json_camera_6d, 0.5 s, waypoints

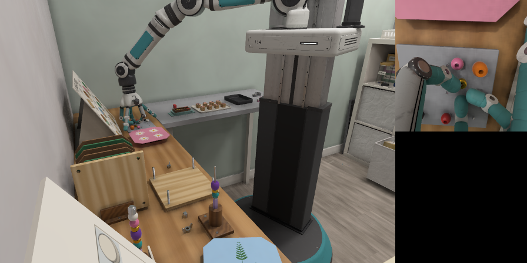R -295 -35 1202, 11 95 28, -90 -2 44, 13, tips 0 -14 131, 109 -36 133, 8 12 131, -8 12 131, -112 -37 130. Camera 444, -2 -92 -38
{"arm": {"position": [-0.295, -0.035, 1.202], "rotation": [-0.423, 0.302, -0.854, -0.899, -0.023, 0.437], "gripper": 0.013, "thumb": [0.000, -0.014, 0.131], "index": [0.109, -0.036, 0.133], "middle": [0.008, 0.012, 0.131], "ring": [-0.008, 0.012, 0.131], "little": [-0.112, -0.037, 0.130]}}

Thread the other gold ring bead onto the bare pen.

{"arm": {"position": [-0.294, -0.026, 1.204], "rotation": [-0.423, 0.302, -0.855, -0.899, -0.024, 0.436], "gripper": 0.015, "thumb": [0.000, -0.015, 0.132], "index": [0.113, -0.037, 0.129], "middle": [0.009, 0.012, 0.132], "ring": [-0.009, 0.013, 0.132], "little": [-0.113, -0.036, 0.129]}}
